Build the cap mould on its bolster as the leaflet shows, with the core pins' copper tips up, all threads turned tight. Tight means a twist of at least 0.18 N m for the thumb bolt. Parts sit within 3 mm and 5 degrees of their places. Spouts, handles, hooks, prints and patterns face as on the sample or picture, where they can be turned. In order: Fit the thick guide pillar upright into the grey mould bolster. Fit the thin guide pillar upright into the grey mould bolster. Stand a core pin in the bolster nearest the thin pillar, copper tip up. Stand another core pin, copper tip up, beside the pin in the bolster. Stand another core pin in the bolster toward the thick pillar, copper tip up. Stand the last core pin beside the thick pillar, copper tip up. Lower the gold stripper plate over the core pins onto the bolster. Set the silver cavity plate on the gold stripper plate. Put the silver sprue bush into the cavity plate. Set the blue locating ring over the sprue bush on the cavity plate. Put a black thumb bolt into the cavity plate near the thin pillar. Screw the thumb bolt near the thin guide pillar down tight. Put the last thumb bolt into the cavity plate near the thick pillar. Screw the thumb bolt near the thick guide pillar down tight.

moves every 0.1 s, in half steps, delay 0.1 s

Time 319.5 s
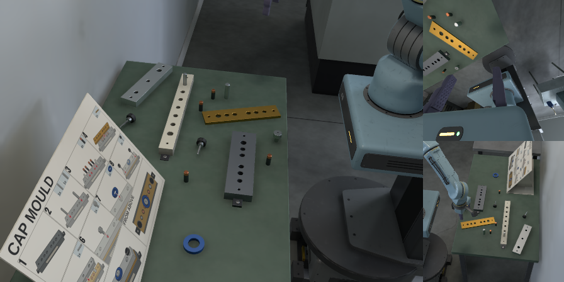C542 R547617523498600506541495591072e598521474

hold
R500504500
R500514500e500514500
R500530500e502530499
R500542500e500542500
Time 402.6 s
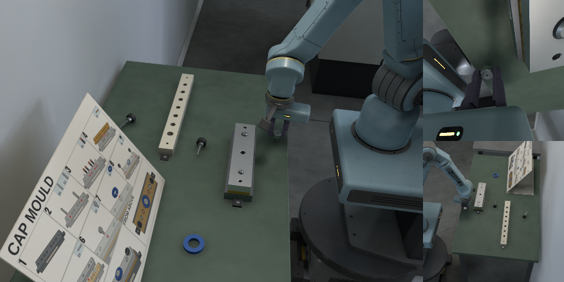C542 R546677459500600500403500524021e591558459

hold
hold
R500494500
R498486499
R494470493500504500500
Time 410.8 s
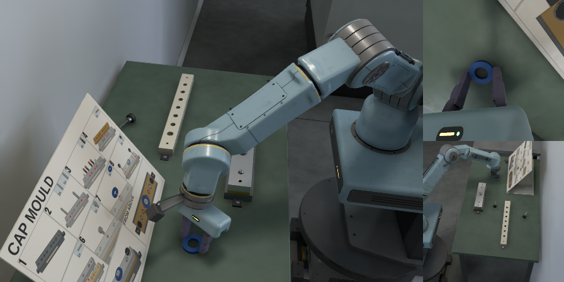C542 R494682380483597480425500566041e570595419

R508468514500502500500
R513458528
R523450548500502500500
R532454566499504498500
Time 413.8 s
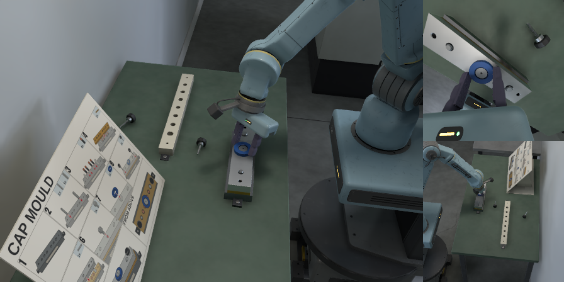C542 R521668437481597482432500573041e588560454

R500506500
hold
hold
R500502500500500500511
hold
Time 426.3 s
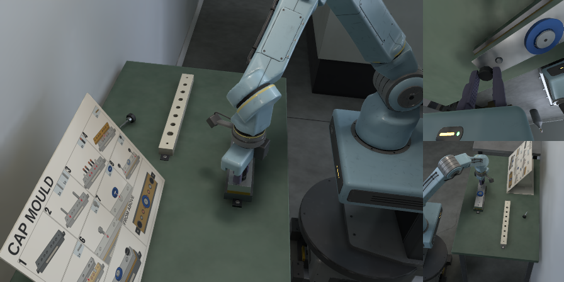C542 R523667413500600500549500587024e563573470

hold
R500500500500504500500
R504500499500524500500
R505500497500550500500
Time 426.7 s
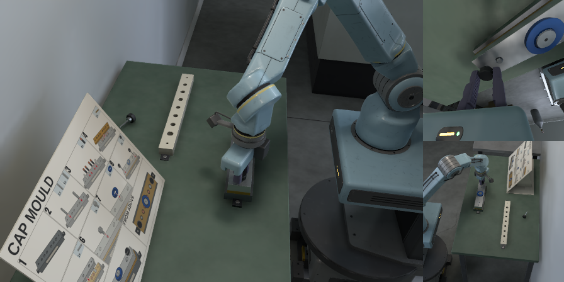C542 R523667413500600500550500587024e563573470

R507500494500576500500
R506500492500596500500
R506500490499606498500
R503500489500606500500
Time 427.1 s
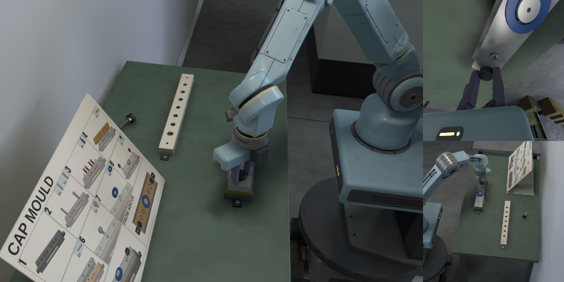C542 R525667412500600500587500549024e566571466

R501500489500608500500
R499500488499610498500
R497502488500614500500
R496502491500612500500
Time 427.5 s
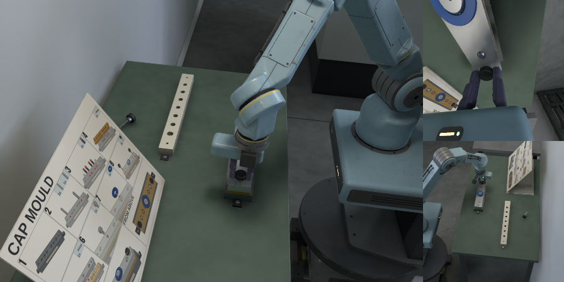C542 R525667409500600500595500470024e570570459

R492502492499614498500
R490502494499616498500
R491502496500616500500
R489502499500618500500
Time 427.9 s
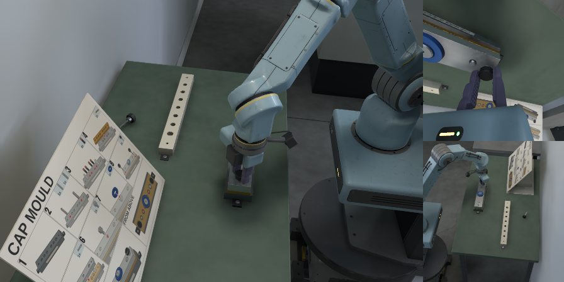C542 R523667407500600500540500408024e574569452

R490502501498618499500
R488502503499618498500
R491502506500620500500
R492502508498618501500
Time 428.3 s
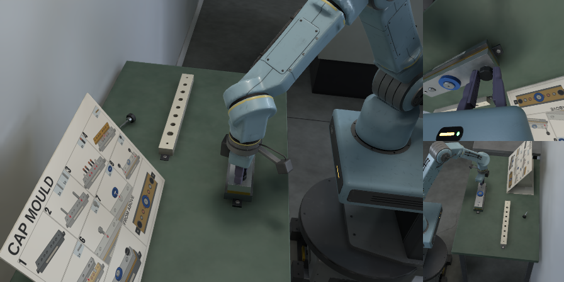C542 R521667407500600501454500411024e577570445

R494502510500618500500
R497502511500618500500
R499502513498618501500
R501504512500618500500
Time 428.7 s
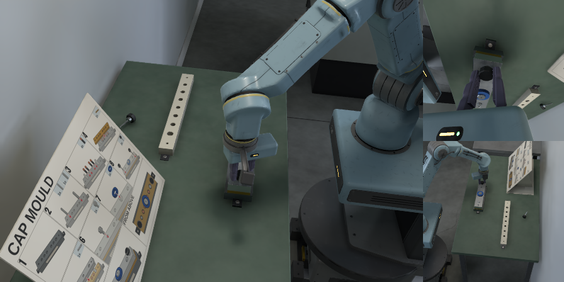C542 R519667410500600501402500480024e581571439

R505504511500618500500e517504477
R507504511500618500500e519504477
R508504508500606500500
R508504506500584500500
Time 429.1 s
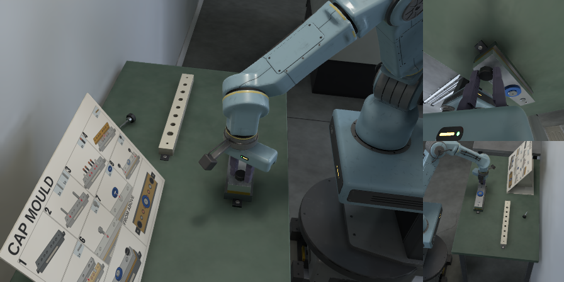C542 R520667412500600500423500564024e585571434

R505504503500554500500
R502504501500524500500
hold
hold
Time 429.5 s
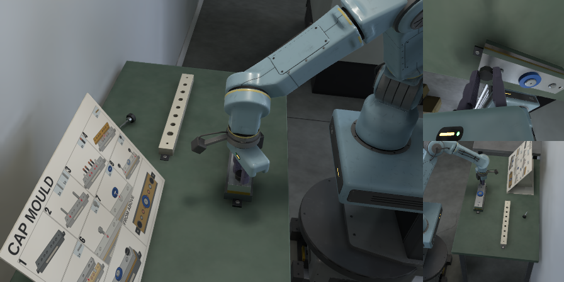C542 R521667413500600500458500591024e588572430

R500504500500498500512
hold
hold
hold
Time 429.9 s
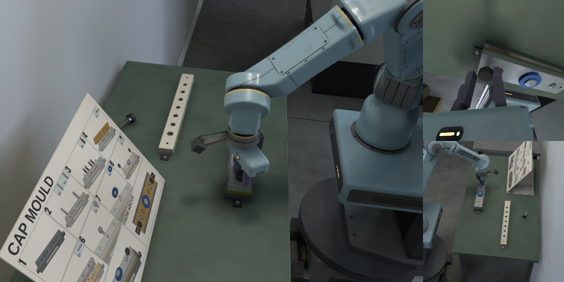C542 R521668413500600500458500591036e588572430

R499500498500494500500
R496500499500462500500
R487500499500424500500
R486500495500398500500
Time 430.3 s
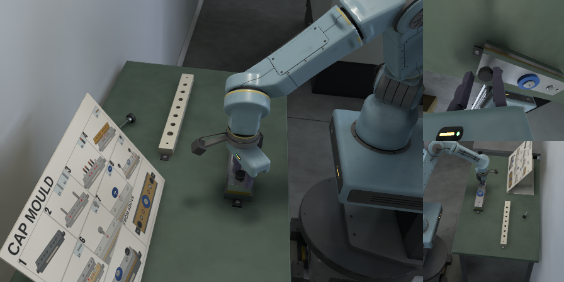C542 R520668413500600501448499585036e587572431

R489500490500386500500
R494500485500382500500
R495500483500380500500
R502500483500382500500
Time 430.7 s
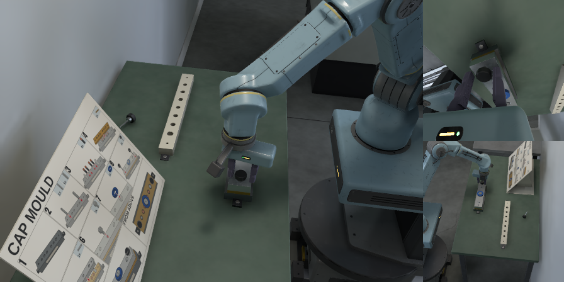C542 R518668411500600501402500519036e581571437

R504498484500384500500
R509498485500382500500
R511500487500382500500
R514500490500382500500
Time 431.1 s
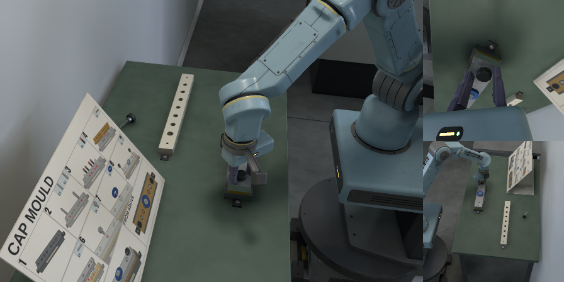C542 R519668407500600500424500436036e578571443

R515500494500382500500
R516500498500382500500
R517500502500382500500
R518500506500380500500
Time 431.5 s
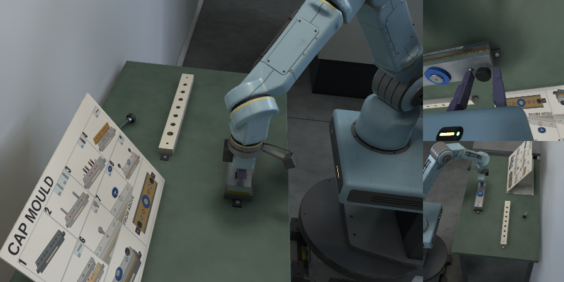C542 R522668406500600500502500400036e575570449

R515500509500382500500
R513500511500386500500
R509500512500386500500
R506500515500388500500
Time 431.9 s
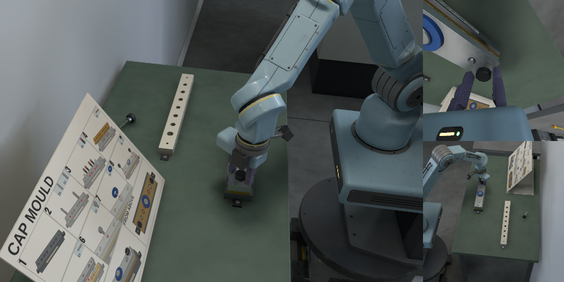C542 R525668408500600500578500438036e572569456

R502500516500390500500
R500500516500392500500
R498502515500392500500
R493500514498392501500
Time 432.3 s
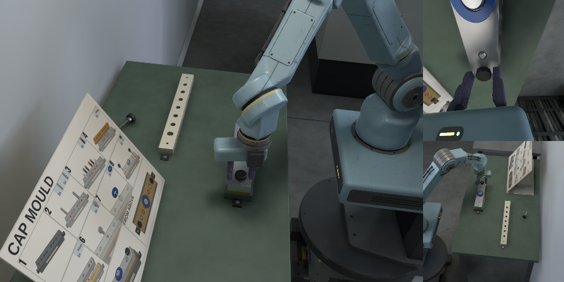C542 R526668411500600500599500517036e568570463

R491500513498392501500
R488500511500394500500
R487500507500398500500
R488500503500412500500
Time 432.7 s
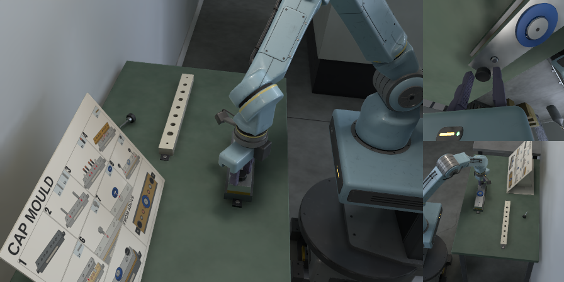C542 R524668414501600500556500583036e564573470

R493500498500452500500
R496500493500486500464
R498500494
hold
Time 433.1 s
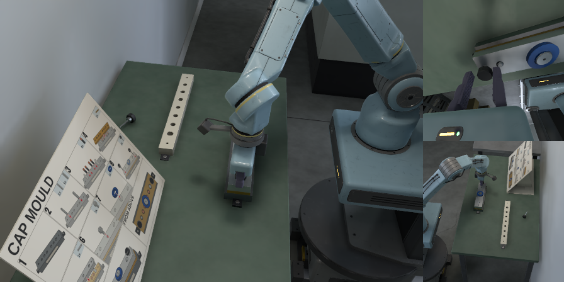C542 R523668413501600500518500598035e561575472

hold
hold
hold
R502500499500512500500
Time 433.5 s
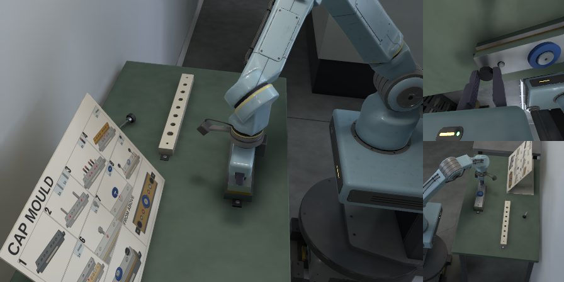C542 R523668413501600500519500598024e561575472

R506500498500548500500e507494494
R509500496500584500500
R509500494500602500500
R508500492500606500500
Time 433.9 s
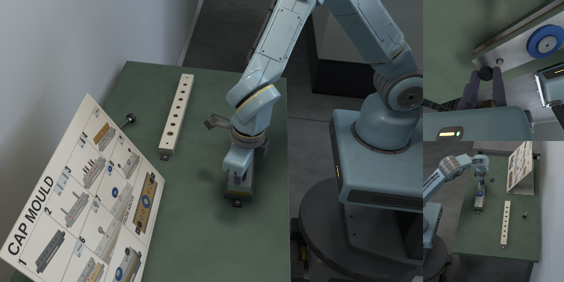C542 R523668413500600500550500587024e562574470

R508502490500608500500
R506502490500608500500
R503502489500608500500
R501502489500610500500
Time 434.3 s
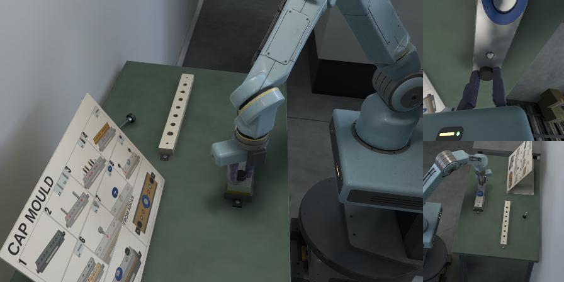C542 R525668411500600500597500523024e567571464

R497502488499614498500
R496502491499612498500
R494502491500612500500
R492502492500612500500
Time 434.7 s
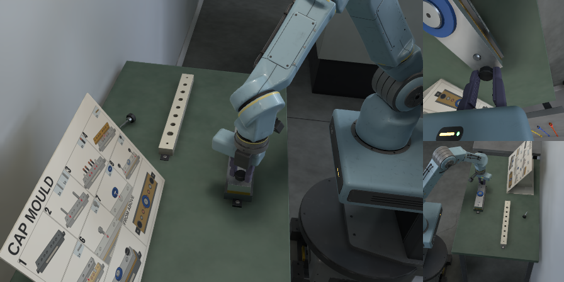C542 R524668408500600500582500443024e571570457

R490502494499616498500
R489502497499618498500
R489502499500620500500
R490502503498618501500
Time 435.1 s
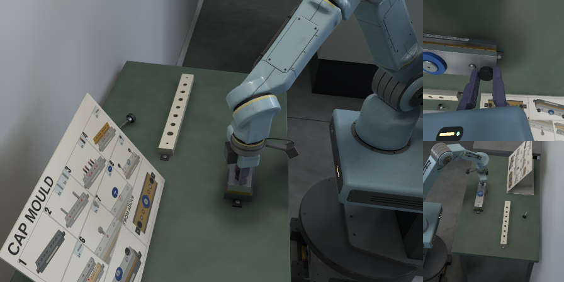C542 R522668407500600500510500400024e575570450

R489502505498620499500
R491502506498618501500
R494502508500618500500
R495504512500620500500
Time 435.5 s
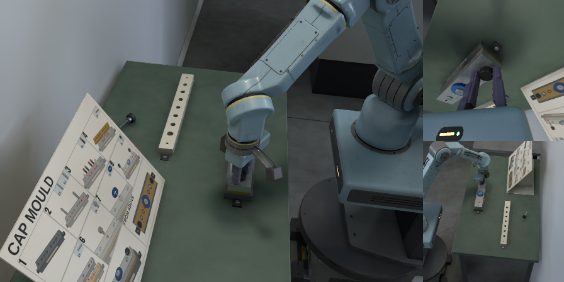C542 R520668408500600501429500430024e578570443

R497504511500618500500
R501504512500618500500
R503504512500618500500
R505504511500620500500
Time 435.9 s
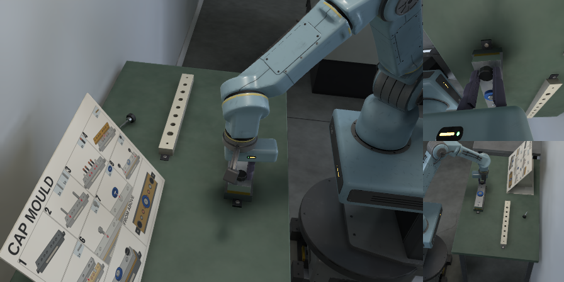C542 R519668410500600501401500511024e582571437

R507504511500616500500
R508504508500606500500e519504477
R507504504500578500500
R504504501500536500500
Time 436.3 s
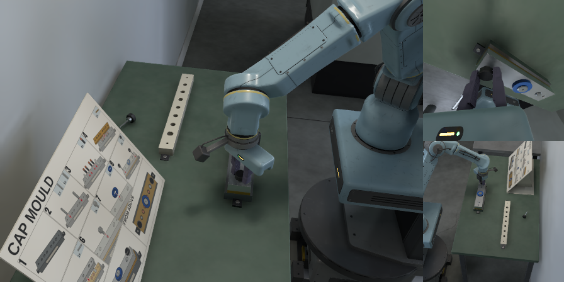C542 R520668413500600501443500582024e587572431

R502504499500508500500
hold
hold
R500504500500498500512
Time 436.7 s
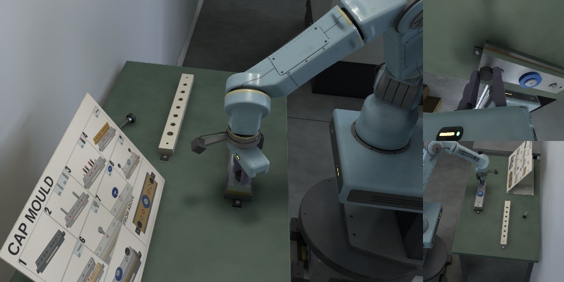C542 R521667413500600501458499591024e588572430

hold
hold
hold
R498502499499478498500
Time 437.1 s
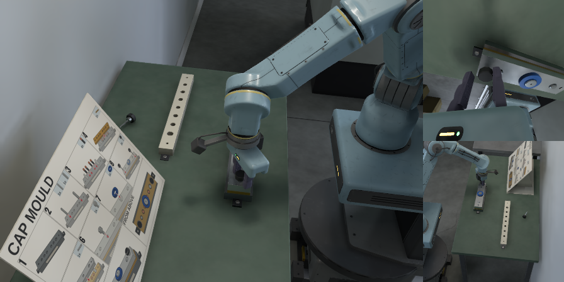C542 R521668413500600501457499590036e588572430

R492502500499438498500
R487500497498406501500
R486498493498390501500
R490498486500382500500
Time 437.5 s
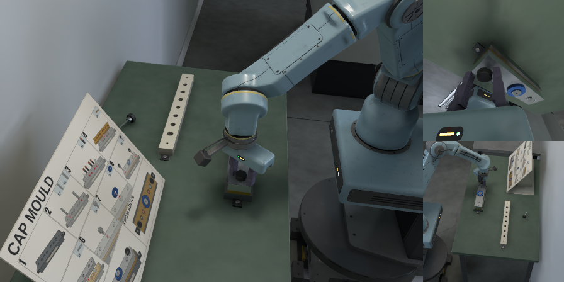C542 R519668412500600500419500558036e584572433

R495500483501380502500
R502500483501382502500
R504500484500382500500
R507500486500382500500
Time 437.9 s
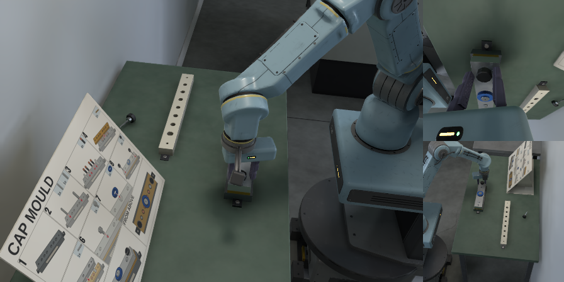C542 R518668409499600500404499473036e580571439

R509500487500380500500
R513500488500382500500
R514500492500382500500
R515498496500382500500
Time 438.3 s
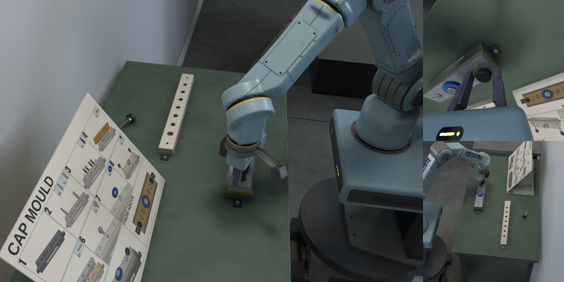C542 R520668406500600500461500408036e576571445

R516500500500382500500
R517500504500382500500
R516500506500380500500
R515500511501382502500
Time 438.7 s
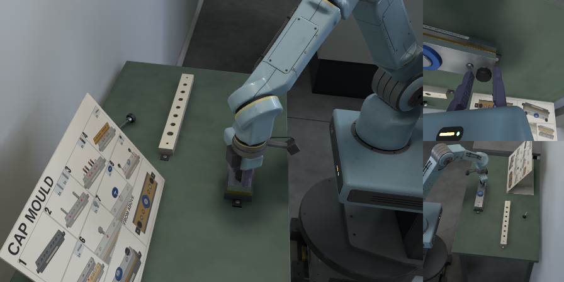C542 R524668406500600500547500412036e573570452

R511500512501384502500
R508500514500386500500
R504502515500390500500
R500500516500392500500
